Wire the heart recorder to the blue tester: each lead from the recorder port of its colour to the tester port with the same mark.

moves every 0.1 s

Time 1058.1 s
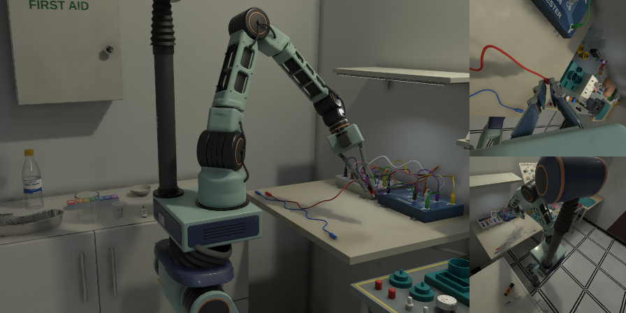C513 R602606612543585468583449476011e511491609

R527489541529510487500
R527493541530511488500
R528496541531511490500
R529499543531512492500
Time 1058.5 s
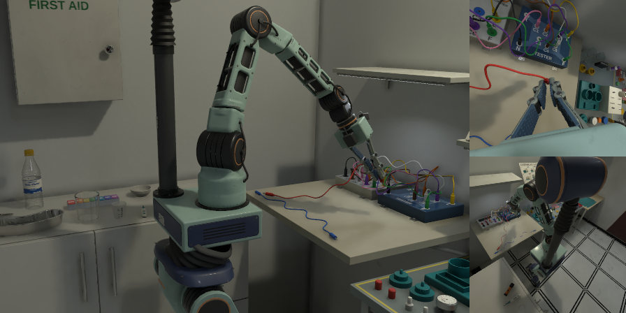C513 R614603631554584498567456440011e512490606

R533502546530513494500
R537504547528513497500
R542504547526512500500
R545502546522511502500
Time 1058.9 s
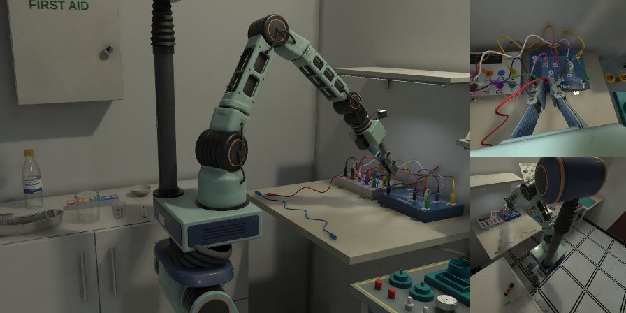C513 R628604648558579517553479418011e524495608

R547501545516510503500
R546502542511508505500
R539508534507505506500
R530515525503503506500
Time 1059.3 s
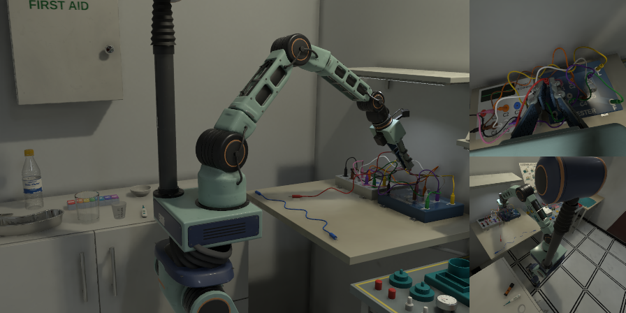C513 R648604666555580524542498409011e541508613

R519523516500501506500
R509527508498500506500
R503522502
R500514500500499501500
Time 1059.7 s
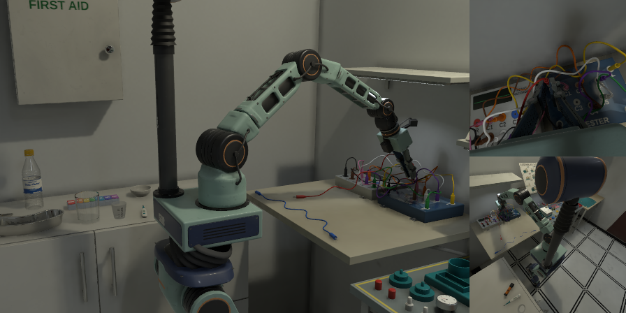C513 R654614670549584522541500409011e549519617

R499506500
R500502500500500501500
R500501500
hold
